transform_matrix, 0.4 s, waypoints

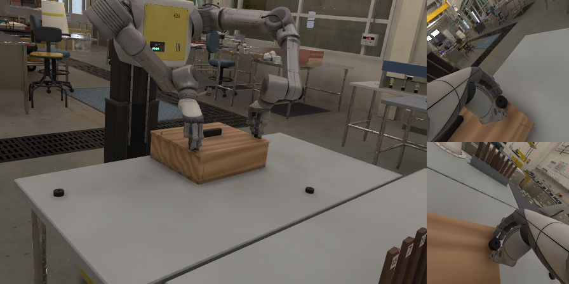R 550 -161 128, 2 -2 -100, 91 -42 3, 35, tips 14 25 134, 26 77 135, 7 76 135, -11 44 68. L 549 163 129, -3 2 -100, 90 -42 -3, 35, tips 14 -25 134, 25 -77 136, 7 -76 135, -11 -44 69. Base. Camera 1503 -965 529, -70 65 -30, 66 75 10
right matrix: 0.425 0.905 0.021 0.550 0.905 -0.424 -0.017 -0.161 -0.007 0.026 -1.000 0.128; gripper: 0.035; thumb: 0.014 0.025 0.134; index: 0.026 0.077 0.135; middle: 0.007 0.076 0.135; ring: -0.011 0.044 0.068
left matrix: 0.424 0.905 -0.029 0.549 0.905 -0.424 0.017 0.163 0.003 -0.034 -0.999 0.129; gripper: 0.035; thumb: 0.014 -0.025 0.134; index: 0.025 -0.077 0.136; middle: 0.007 -0.076 0.135; ring: -0.011 -0.044 0.069
base: 0.000 0.000 0.000

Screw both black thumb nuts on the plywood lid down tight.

right matrix: -0.454 0.891 0.021 0.551 0.891 0.454 0.013 -0.161 0.002 0.025 -1.000 0.127; thumb: 0.015 0.025 0.134; index: 0.026 0.076 0.135; middle: 0.006 0.076 0.135; ring: -0.011 0.043 0.071
left matrix: -0.453 0.891 -0.026 0.549 0.891 0.453 -0.011 0.164 0.002 -0.029 -1.000 0.128; index: 0.026 -0.077 0.136; ring: -0.011 -0.043 0.071
base: 0.000 0.000 0.001
